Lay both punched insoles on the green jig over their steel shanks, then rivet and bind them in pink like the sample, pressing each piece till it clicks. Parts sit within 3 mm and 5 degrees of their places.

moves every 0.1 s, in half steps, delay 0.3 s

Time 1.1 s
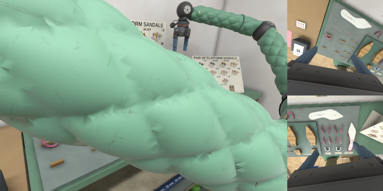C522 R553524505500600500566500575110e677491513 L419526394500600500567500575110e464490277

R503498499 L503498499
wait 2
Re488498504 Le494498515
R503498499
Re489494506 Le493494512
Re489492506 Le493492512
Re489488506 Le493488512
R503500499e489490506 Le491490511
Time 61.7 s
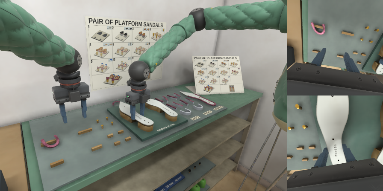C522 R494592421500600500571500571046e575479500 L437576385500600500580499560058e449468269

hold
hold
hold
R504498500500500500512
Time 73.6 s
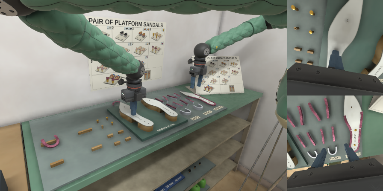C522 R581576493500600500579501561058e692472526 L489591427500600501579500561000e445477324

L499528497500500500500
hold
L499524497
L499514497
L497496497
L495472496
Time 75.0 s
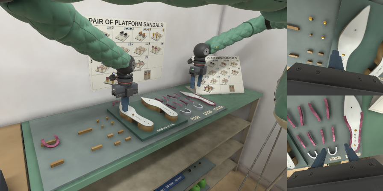C522 R580576493500600500579501561058e693472526 L475586423500600500579500561017e444473313

L485534494
L497520497
L502510496
hold
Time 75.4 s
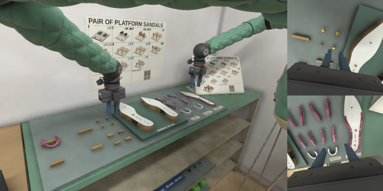C522 R580576493500600499579501561058e693473526 L465593421500600500579500561023e444476312

hold
L501498498500502500500
hold
hold
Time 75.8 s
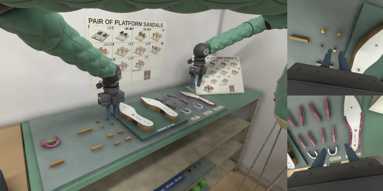C522 R580576493500600499579501561058e693473526 L464595421500600500579500561023e444477312

hold
L502498496
hold
hold
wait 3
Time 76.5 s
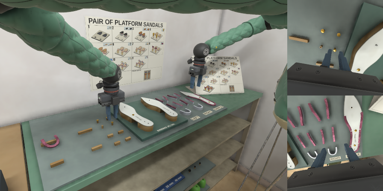C522 R580576493500600499579501561058e693473526 L465595421500600500580500560023e444477312

hold
L500498496
L500500496
L500508496
L499514497
L499518497
L501518498
L501512498
hold
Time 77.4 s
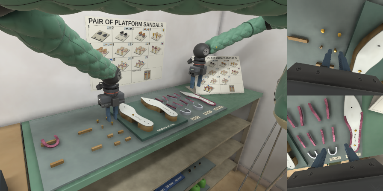C522 R580576493500600499579501561058e693473526 L464597421500600500580500560023e444479313

hold
L502498496500500500477
hold
hold
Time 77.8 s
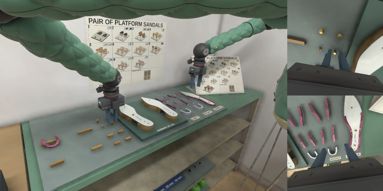C522 R580576493500600499579501561058e693473526 L464600421500600500580500560023e444480313

L499498497
hold
hold
L501490498
L502476496
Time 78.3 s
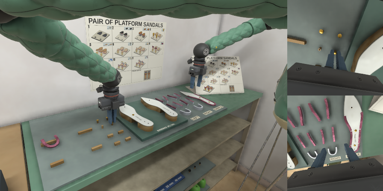C522 R580576493500600499579501561058e693473526 L464600421500600500580500560009e444480313

L509452495e499478497
L522436494e501468498
L543440490e500472500
L567458485
L589480479
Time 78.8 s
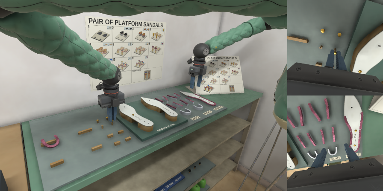C522 R580576493500600499579501561058e693473526 L466593420500600500580500560009e444475311

L601494477e500506520
L602500478e501506529
L598500478e501512529
L577502482e500516526
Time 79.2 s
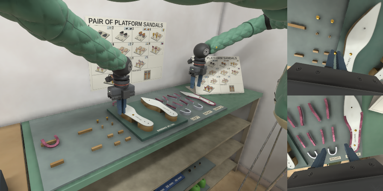C522 R580576493500600499579501561058e693473526 L481586417500600500580500560009e444473311

Re483498504 L556504486e503510523
L532506492
L513510495
hold
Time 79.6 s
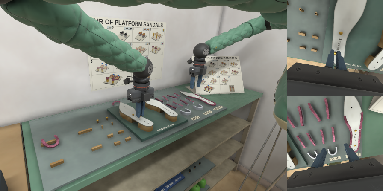C522 R580576493500600499579501561058e692472526 L500586413500600500580500560009e444474316

L500502496
hold
hold
L501496498
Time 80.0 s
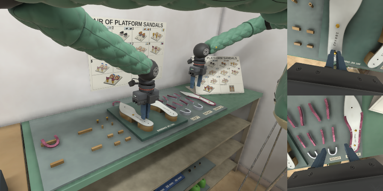C522 R580576493500600499579501561058e693473526 L503588413500600500580500560009e444475317

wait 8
L501500498502498501500
L500504496
L500508496
L501512498
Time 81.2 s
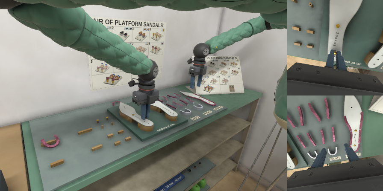C522 R580576493500600499579501561058e693473526 L503588413500600500580500560009e444475317

L501512498
L502508496
L502504496
hold
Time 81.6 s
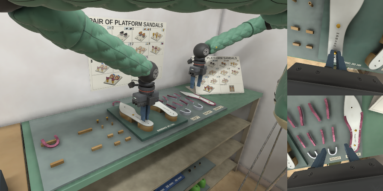C522 R580576493500600499579501561058e693473526 L503590413500600500579500561009e444476317

L499498497
hold
hold
hold
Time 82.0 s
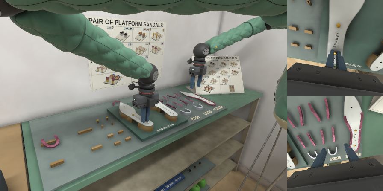C522 R580576493500600499579501561058e693473526 L503592413500600500579500561009e445477317

L501498498500500500510
L501498498500500500508
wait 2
L502494496
L502488496
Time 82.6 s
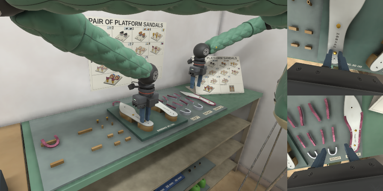C522 R580576493500600499579501561058e693473526 L503592413500600500579500561017e445477317

L499486497
hold
hold
L502498496500500500483
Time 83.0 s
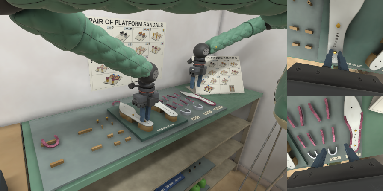C522 R580576493500600499579501561058e693473526 L502590413500600500579500561017e444477316

hold
hold
hold
hold
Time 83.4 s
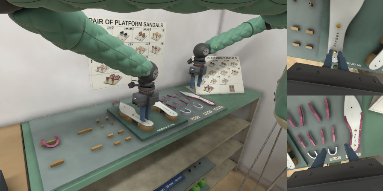C522 R580576493500600499579501561058e693473526 L503590413500600500579500561000e444477316

L501502498
L501506498
L501514498
L499520497
L499524497e501514513
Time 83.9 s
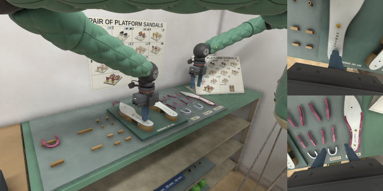C522 R580576493500600499579501561058e693473526 L503591413500600500579500561000e444477317

L499528497
L499530497
hold
hold
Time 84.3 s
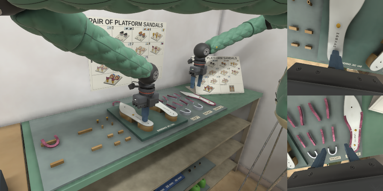C522 R581576493500600500579501561058e692473526 L503591413499600500579500561000e445477317

hold
hold
L499520497
L499508497
L496486498
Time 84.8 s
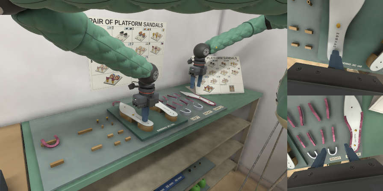C522 R580576493500600499579501561058e692473526 L503591413500600500579500561000e445477318

L491464501
L481462505e501478498
L463476511502500501523e500480500
L437490521500500500500
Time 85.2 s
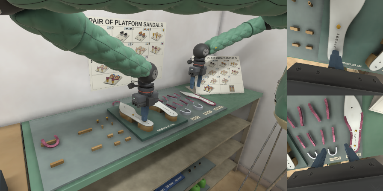C522 R580576494500600499579501561058e693473526 L501589413500600500579500561000e444476316

L415496532
L402500537
L395500539e501502513
L395498539e501502518
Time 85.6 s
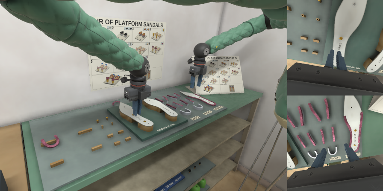C522 R581576493500600499579501561058e693472526 L489586418500600500580500561023e444473315

L404498538e502508522
L420506532e502518527
L435516525e502522527
L457532515e503528529
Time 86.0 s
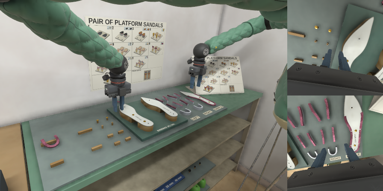C522 R580576493500600499579501561058e693473526 L467586427500600500579500561023e444473316

L478538506e503530525
Re488508504 L491530501e502526522
L499518497e502522516
Re481494505 Le501514518
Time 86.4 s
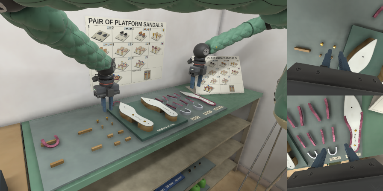C522 R580576493500600499579501561058e693473526 L456592432500600500579500561023e445477320

L502502496
hold
hold
L501498498
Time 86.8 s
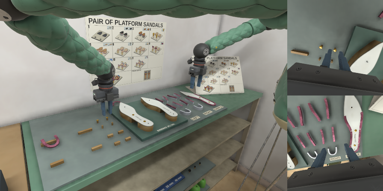C522 R580576493500600499579501561058e693472526 L456595432500600500579500561023e445478321

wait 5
L502498496
L502500496
L502506496
L502514496
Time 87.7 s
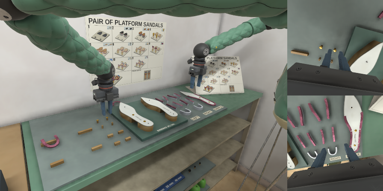C522 R580576493500600499579501561058e693472526 L456595432500600500580500561023e445479321

L502518496
L499518497
L499510497
L499504497
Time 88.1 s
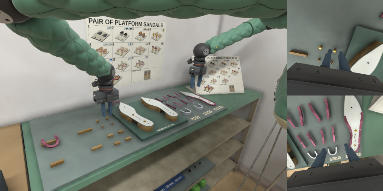C522 R580576493500600499579501561058e693472526 L456598432500600500580500561023e445480321

hold
hold
L501496498500502500477
hold
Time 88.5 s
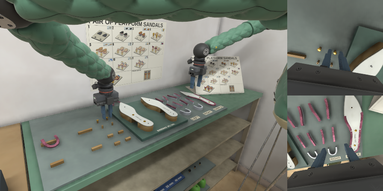C522 R580576493500600499579501561058e693472526 L456600432500600500580500561023e445482321

hold
hold
hold
hold
L502488496
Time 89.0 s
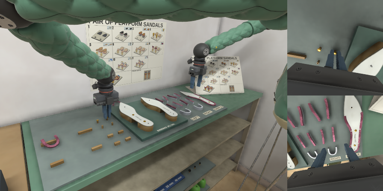C522 R580576493500600499579501561058e693472526 L456600432500600500580500560009e445482322

L503476497e501494509
L509452499e501480509
L520436504e499472508
L543442511
L564462518
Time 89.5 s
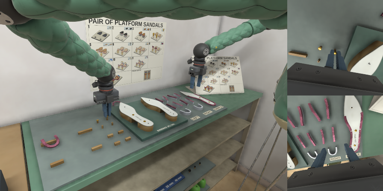C522 R580576493500600499579501561058e693472526 L457595432500600500580500560009e445478321

L584476528
L601492533e511504567
L605498533e513504573
L607496534e516510576
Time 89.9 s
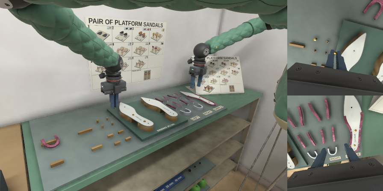C522 R580576493500600499579501561058e693473526 L470586436500600500580500560009e446474325

L610498533e517516574
L610498533e522516578
L607498534e525514582
L607498534501498498500e528516583
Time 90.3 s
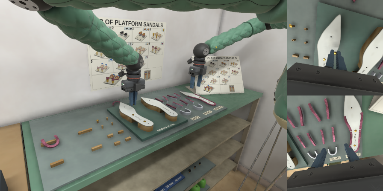C522 R580576493500600499579501561058e693472526 L493586444500600499580501560009e449474340

L598498530e529514577
L585500525e528516568
L560502516e522520550
L537506509
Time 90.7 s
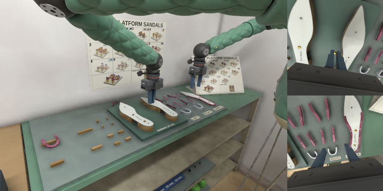C522 R580576493500600499579501561058e693473526 L516586452500600500579500561009e454475356

L516506502
L506504500
hold
L501500498
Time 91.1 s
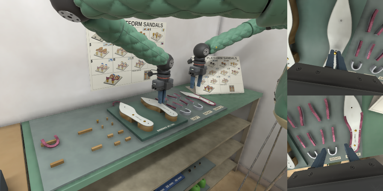C522 R580576493500600499579501561058e692472526 L526588454500600500579500561009e457478363

hold
hold
hold
hold
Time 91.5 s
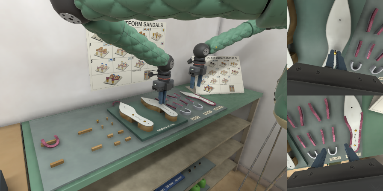C522 R580576493500600499579501561058e693472526 L526588455500600500579500561009e457478363

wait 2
L502498496
L502502496502502501500
L501508498
L501512498
L502512496
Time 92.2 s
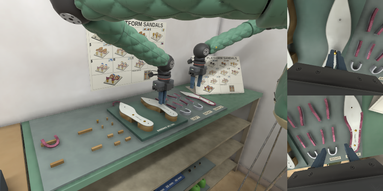C522 R580576493500600499579501561058e693472526 L526589455500600500580500560009e457478363

L502508496
hold
L499498497
hold
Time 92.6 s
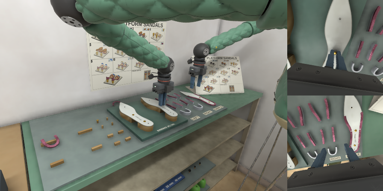C522 R580576493500600499579501561058e693472526 L526591455500600501580499560009e458480363

hold
hold
L501498498500500500510
L501498498500500500508
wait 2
L500494496
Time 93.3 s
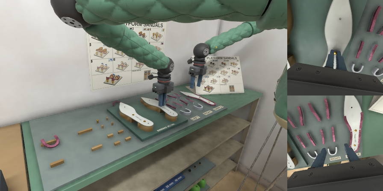C522 R580576493500600499579501561058e693472526 L526592455500600500580500560019e458481363

L500488496
L502486496
L501490498
hold
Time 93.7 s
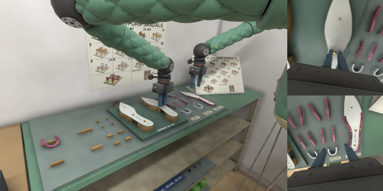C522 R580576493500600499579501561058e693472526 L526591455500600500580500560017e457480363

hold
L502498496500500500483
hold
hold
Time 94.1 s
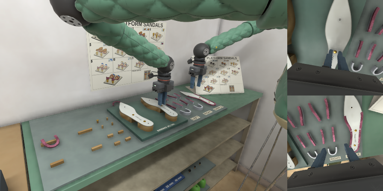C522 R580576493500600499579501561058e693472526 L526590455500600500580500560017e457480363

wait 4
L501500498
L501506498
L501514498
L499520497
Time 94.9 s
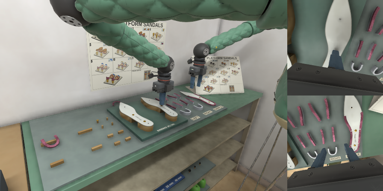C522 R580576493500600499579501561058e693472526 L526590455500600500580500560000e457480363

L499522497
L499528497e507516514
Le506518511
hold
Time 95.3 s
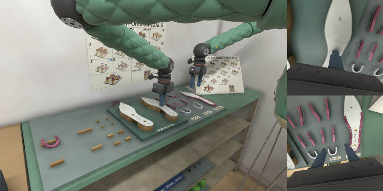C522 R580576493500600500579501561058e692472526 L526591455500600500580500560000e458481363

hold
hold
hold
L499518497
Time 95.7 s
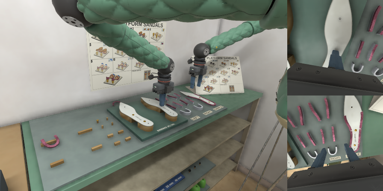C522 R580576493500600499579501561058e692472526 L526591455500600500580500560000e458480364

L499506497
L497484497
L492464494
L478462486
L462474478500500500523e487484473
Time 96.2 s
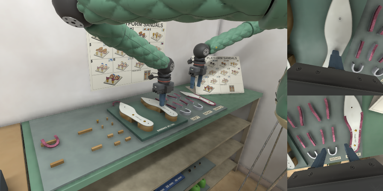C522 R580576493500600499579501561058e692473526 L526591455500600500580500560000e458480363

L437490469e482490460
L415496465e476498442
L402500459e475500431
L395498456e477498430
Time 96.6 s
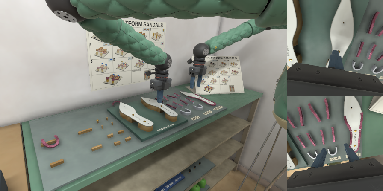C522 R580576493500600499579501561058e693473526 L519586452500600500580500560000e454475356

L393498455e479502431
L393498455e484502435
L391496455e486502436
L395498456e489504443
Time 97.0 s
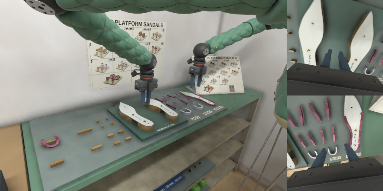C522 R580576493500600499579501561058e693472526 L498586444501600500580500560023e448474339

L392494457e491502444
L393500455e493506449
L399502456e495510459
L406500461e497506466
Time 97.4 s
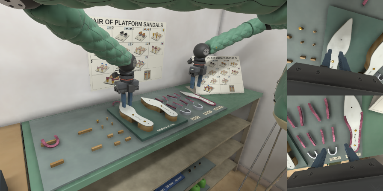C522 R580576493500600499579501561058e693472526 L474585435501600500580500560023e445473323

L422512468
L441522475
L468534484
L484536491
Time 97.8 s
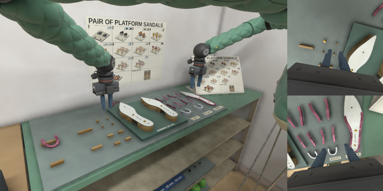C522 R580576493500600499579501561058e693473526 L453586427501600500580500560023e444474313

L497526497
L501514498
hold
hold
